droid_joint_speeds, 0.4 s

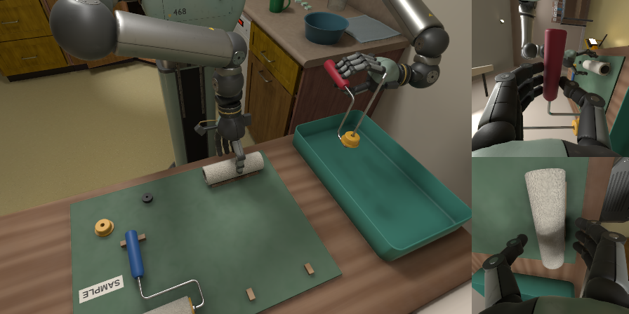R joints 95 11 -109 113 -74 -14 10, 444 -10 68, 20 0 -98, -98 -1 -20, 80, tips 0 -48 145, 23 47 147, 0 49 147, -23 47 147. L joints 87 72 -103 86 -53 91 20, 446 294 275, -24 -97 1, 0 -1 -100, 21, tips 0 22 144, 23 -17 146, 0 -17 146, -23 -17 146. Torso joints 778. Base. Camera 949 -224 677, -62 27 -74, 37 93 3

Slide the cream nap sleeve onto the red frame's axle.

[-0.08, -0.05, -0.18, -0.13, 0.18, -0.09, -0.10, 0.44, 0.000, 0.006, 0.000, 0.000, -0.013, 0.000, 0.000, -0.012, 0.000, 0.000, -0.013, 0.000, -0.02, -0.02, -0.03, -0.02, 0.00, 0.00, -0.04, 0.95, 0.000, 0.000, 0.000, 0.000, 0.000, 0.000, 0.000, 0.000, 0.000, 0.000, 0.000, 0.000, 0.018, 0.000, 0.000, 0.000]
